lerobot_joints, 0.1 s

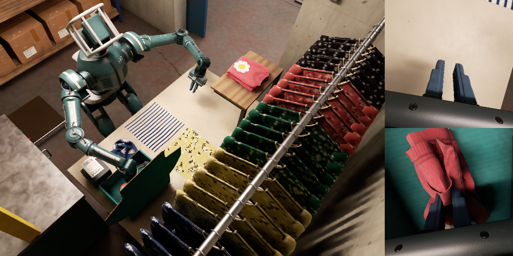R joints 86 37 -93 55 91 -83 -71, 601 -324 61, 1 1 -100, 100 -1 1, 12. L joints 69 69 -64 97 103 -93 -61, 432 330 122, -8 -34 -94, -100 0 9, 15. Torso joints 342. Base. Camera 1170 -577 1501, -34 42 -84, 75 66 3
{"right_j1.pos": 86.5, "right_j2.pos": 36.9, "right_j3.pos": -93.2, "right_j4.pos": 55.0, "right_j5.pos": 91.0, "right_j6.pos": -83.4, "right_j7.pos": -71.5, "right_grip.pos": 11, "left_j1.pos": 69.1, "left_j2.pos": 68.9, "left_j3.pos": -63.6, "left_j4.pos": 96.9, "left_j5.pos": 103.4, "left_j6.pos": -93.0, "left_j7.pos": -61.5, "left_grip.pos": 14, "t1.pos": 342.1, "forward.pos": 0.0, "left.pos": 0.0, "turn_left.pos": 0.0}

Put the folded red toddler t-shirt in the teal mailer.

{"right_j1.pos": 85.7, "right_j2.pos": 38.2, "right_j3.pos": -93.3, "right_j4.pos": 57.6, "right_j5.pos": 90.5, "right_j6.pos": -82.6, "right_j7.pos": -70.1, "right_grip.pos": 6, "left_j1.pos": 69.1, "left_j2.pos": 68.9, "left_j3.pos": -63.6, "left_j4.pos": 96.9, "left_j5.pos": 103.4, "left_j6.pos": -93.1, "left_j7.pos": -61.5, "left_grip.pos": 14, "t1.pos": 342.1, "forward.pos": 0.0, "left.pos": 0.1, "turn_left.pos": 0.0}
